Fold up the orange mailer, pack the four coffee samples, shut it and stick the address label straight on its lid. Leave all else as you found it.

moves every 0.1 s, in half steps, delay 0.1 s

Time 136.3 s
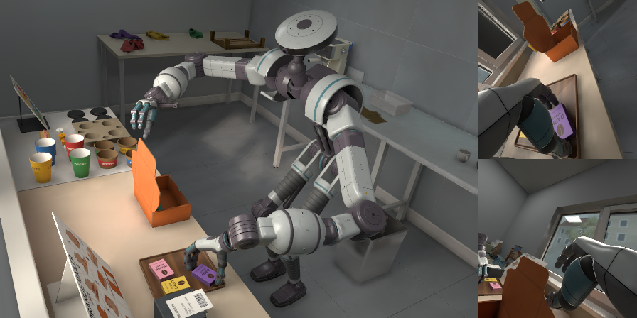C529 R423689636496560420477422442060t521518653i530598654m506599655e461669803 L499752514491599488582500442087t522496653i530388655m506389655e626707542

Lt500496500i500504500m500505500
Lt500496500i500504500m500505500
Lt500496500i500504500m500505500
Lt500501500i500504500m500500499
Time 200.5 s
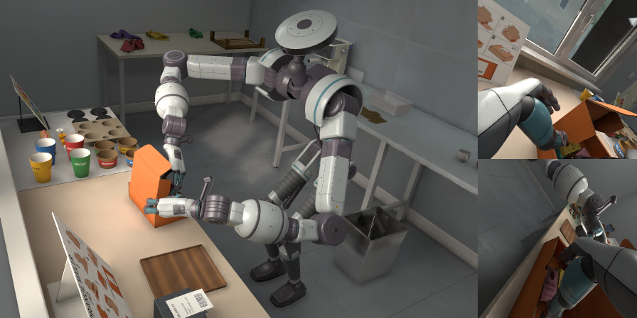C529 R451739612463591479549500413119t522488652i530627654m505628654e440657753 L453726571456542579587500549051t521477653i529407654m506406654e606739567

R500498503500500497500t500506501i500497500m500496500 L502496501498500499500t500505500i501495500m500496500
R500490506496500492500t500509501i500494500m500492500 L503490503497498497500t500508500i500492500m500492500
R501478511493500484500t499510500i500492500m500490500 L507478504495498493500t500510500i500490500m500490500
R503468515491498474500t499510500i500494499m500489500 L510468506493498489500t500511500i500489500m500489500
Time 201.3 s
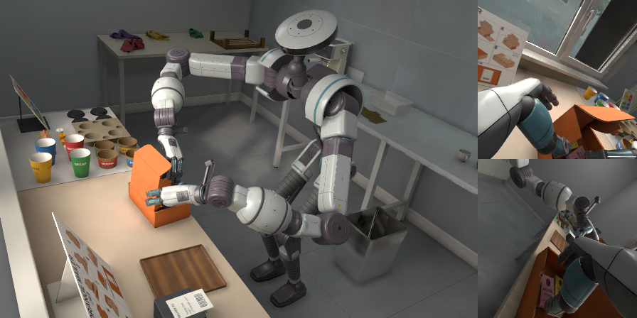C529 R453729617487594469546478414081t521508653i530611654m506609654e442657763 L456716573458552574585494552084t522494653i530390654m506390654e607733561

R491486532482508466500t500511500i500489500m500489500 L513456509492498485500t500501500
R489494535482510469500t500510500i500489500m500489500 L512454508492496485500
R487498536481514470500t500507500i500489500m500495500 L512454508490496487500
R489500538481516470500t500501500i500495500m500496500 L513454509490498487500
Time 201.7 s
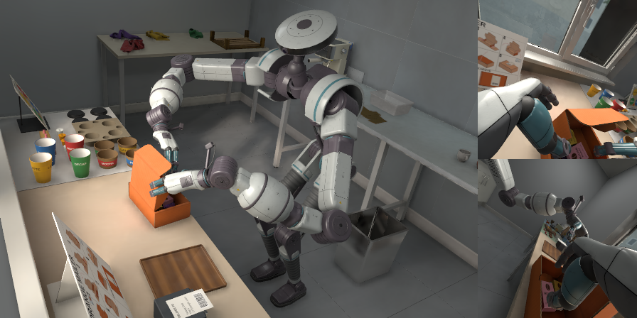C529 R452726622504591458535460416058t521520653i530599655m506597655e447667776 L459709574461560570583490555085t522495653i530389654m506389654e605726555

R489500538482518472500t500502500i500496500 L512458510490498487500
R489502538484520473500t501503500i500497500m500497500 L508462512490498487500
R489502538484524473500t500499500i500499500m500499500 L499472520492498488500
R492502538486526473500t500501500 L489484528492500491500
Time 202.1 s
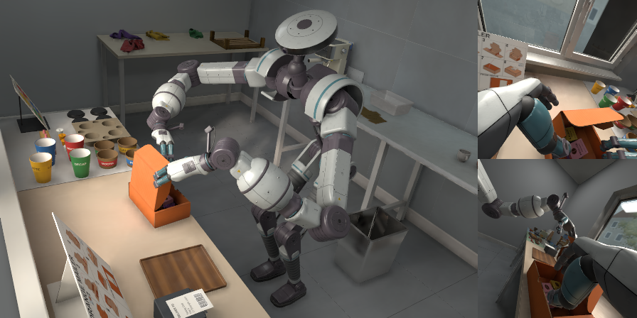C529 R450725630517581444512442419048t521524653i530592655m506592654e455677789 L461699576466569564580486558085t522495653i530389654m506389654e601719550

R491502535488526474500 L483494533492502494500
R491502532491526477500t500501500 L477500536492502494500
R487504528494528476500 L475502536492502494500
R485504521495530478500 L475504539494502495500
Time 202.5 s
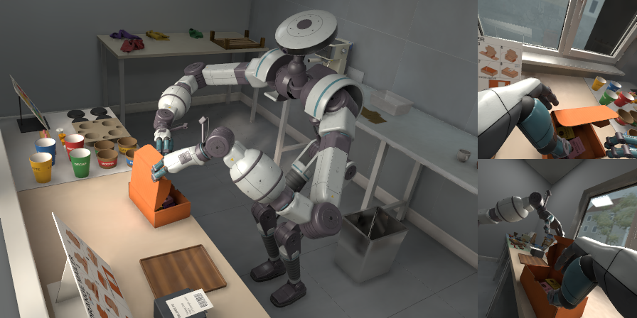C529 R447725637519574435486437424048t521524653i530592655m506592654e463683799 L458698583470574560580485558085t522495653i530389654m506389654e593717549

R481506516498530477500 L475502539494502495500
R482506511501530477500 L476504537494502495500
R481504507504530477500 L476502537493502496500
R479504509505530478500 L476504537493500496500
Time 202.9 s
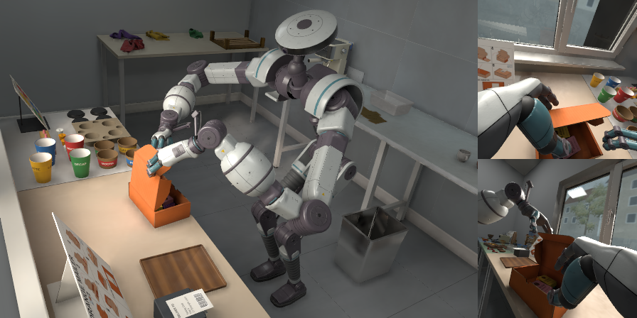C529 R443726640517570431459441431048t521524653i530592655m506592654e466682804 L453699591474578557580484558085t522495653i530389654m506389654e584716551

R479502509510528479500 L475502539494500495500
R479504509513526479500e478440492 L476504537494502495500
R478504507514526478500 L476504537494502495500
R480508504518526476500 L476504537491502495500m500501500
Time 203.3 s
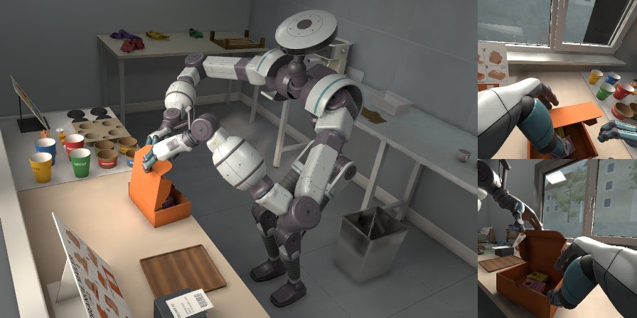C529 R440726641514571432440451437048t521524653i530592655m506592654e462671804 L448700597477581554580484558085t522495653i530389654m506389654e575715553

R483506496518522476500e472448471 L475502539493502496500
R483506489521520476500e470454464 L477502536494500495500
R484510479522518474500e463450450 L481504531495500496500
R485510471522514474500e460444439 L486502522495500496500m500501501
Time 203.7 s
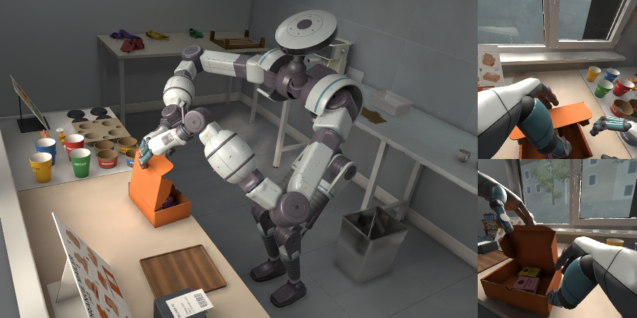C529 R436728641517577438422472444048t521524653i530592655m506592654e457661799 L444701605480584550580484558085t522495653i530389654m506389654e566713556

R486510470522512474500e460440432 L491500513
R488510471522510474500 L496500505
R491508477520508480500 Lm500501500
R491506482514504486500
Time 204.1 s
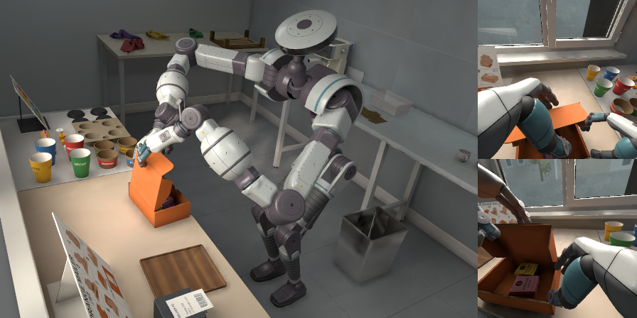C529 R433731636527581448414496449048t521524653i530592655m506592654e449650786 L442701608482586548580484558085t522495653i530389654m506389655e562712558

R495504490508502491500
hold
hold
hold
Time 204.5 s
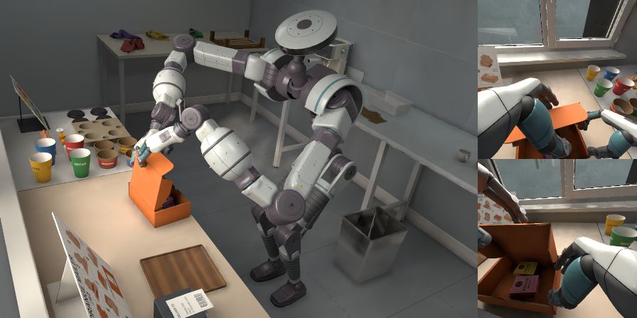C529 R432732634532582452413506451048t521524653i530592655m506592654e447644780 L442701608482586548580484558085t522495653i530389654m506390655e563712558

Lm500500499
hold
L502498501
hold
L502498501
hold
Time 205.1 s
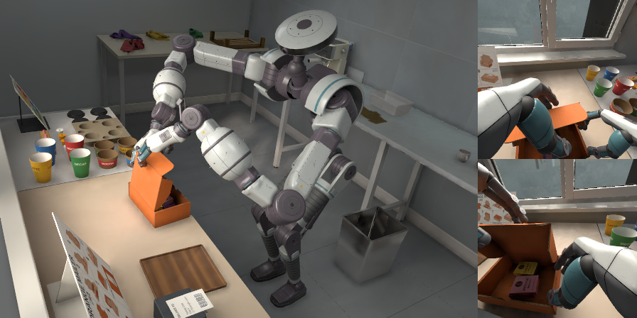C529 R432732634532582453413505451048t521524653i530592655m506592654e447645780 L442701608482586548580484558085t522495653i530389654m506389654e563712558

hold
R503504497
R508508494 Lm500501501
R509516492500502500500
R509522492 L502502501499502502500
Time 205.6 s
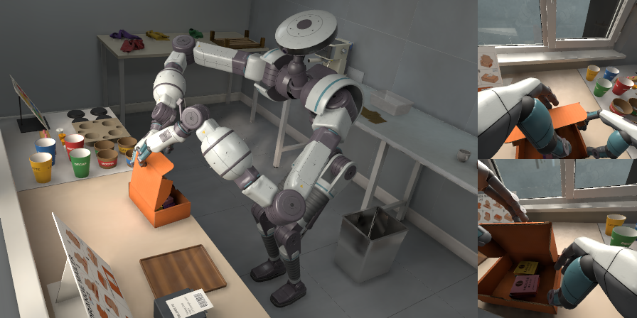C529 R433732633532582453413506451048t521524653i530592655m506592654e447645779 L442701608482586548580484558085t522495653i530389654m506389654e563712558

R505524497 L508510506496502502500
R501522498 L517520514492502501500
R501516498 L530528526488502498500
R500516500 L541534535487502494500
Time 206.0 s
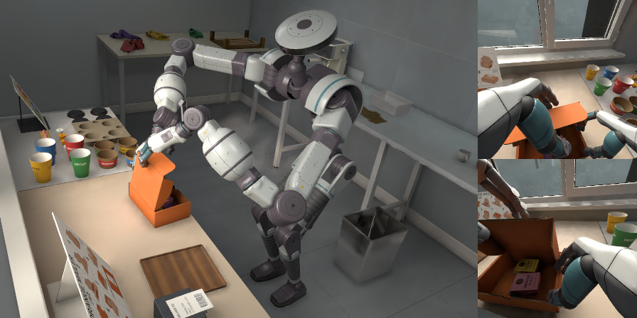C529 R434736632531582452413505451048t522524653i530592655m505592654e446649778 L443702610481587546580487558085t522495653i530389654m506389655e564713558

L541544538485502490500e507502498
L532554533483504486500m500501500
Rt498500500m501501501 L517560520482504484500
Ri498500500 L502558507479502487500
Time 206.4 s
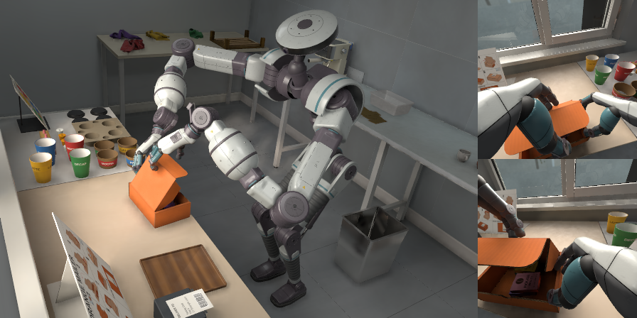C529 R434736632531582452413505451048t523524653i531592655m505592654e446649778 L452711616487592536581489558085t522495653i530389654m506389655e566714558

L494552495480502493500
R501514498t497500500 L488544490481502497500
L485538484487500502500m499501500
L477534483490500505500
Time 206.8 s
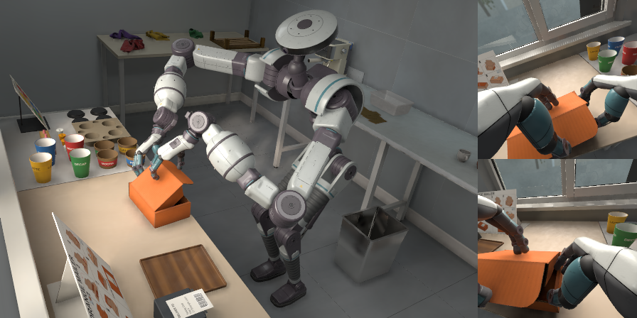C529 R434736632531582452413505451048t523524653i531592655m505592654e446649778 L452720616492597523581493558085t522495653i530389654m506389655e565714558

Ri497500500 L473534480
L470530477t499496500
Rt496499501 L474526481m499501500
Rt496499500 L480520486504500498500t499494501e500498497
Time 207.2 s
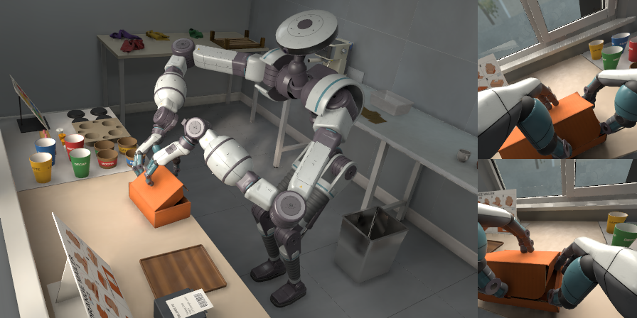C529 R434736632531582452413505451048t522524653i531592655m505592654e446649778 L447727612489598517581499558089t522499653i530389654m506389654e565716559

Rm502501501 L489512491t499493501
hold
L495506496t499493500
Ri497500499 Lt499493500
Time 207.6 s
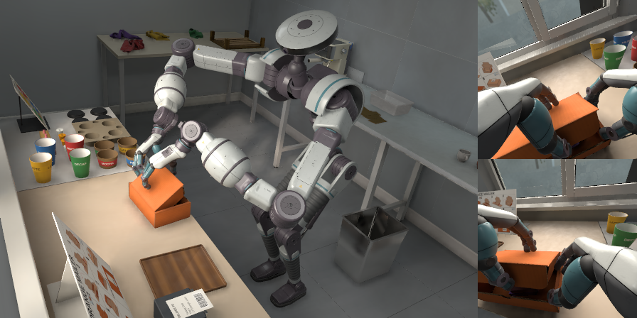C529 R434736632531582452413505451048t522524653i530592655m505592654e446649778 L445729611490598518582498558087t522497653i530389654m505389654e565715558

Rt496499500 Lt499493500m500501501
Ri496500499m503501501
hold
R499508502t495499500e500496497 Lt499493500
